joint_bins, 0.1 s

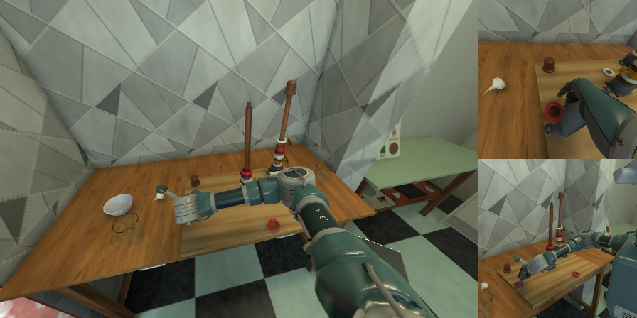R joints 74 30 -95 101 -152 81 -44, 609 -28 54, 32 32 -89, 70 -71 0, 45, tips 16 6 125, 15 87 126, 6 44 74, -10 40 66, -22 39 60. Torso joints 670. Base. Head -25 35. Camera 134 -39 608, 74 -34 -58, -42 -91 0

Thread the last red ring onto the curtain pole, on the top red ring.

128 128 128 128 128 128 128 117 128 128 128 128 128 128 128 128 128 128 128 128 128 128 128 128 128 128 128 128 128
